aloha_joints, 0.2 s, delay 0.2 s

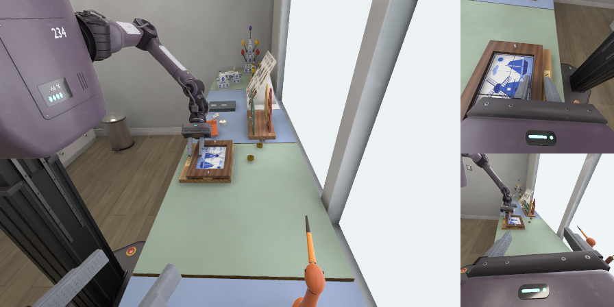R joints 21 107 -73 112 41 63 -119, 364 -301 248, 33 94 -7, 91 -29 29, 110. L joints 75 88 -119 108 -32 39 -161, 306 259 42, 0 -80 -59, -100 0 0, 31. Torso joints 706. Base. Camera 494 -423 482, -6 84 -54, 100 5 -4
[1.308, 1.542, -2.083, 1.889, -0.552, 0.672, -2.812, 0.28, 0.358, 1.859, -1.280, 1.956, 0.708, 1.095, -2.083, 1.00, 0.706, 0.000, 0.000, 0.000]

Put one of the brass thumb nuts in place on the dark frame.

[1.325, 1.618, -2.050, 1.943, -0.540, 0.647, -2.730, 0.39, 0.358, 1.859, -1.280, 1.956, 0.708, 1.095, -2.083, 1.00, 0.706, 0.000, 0.000, 0.000]
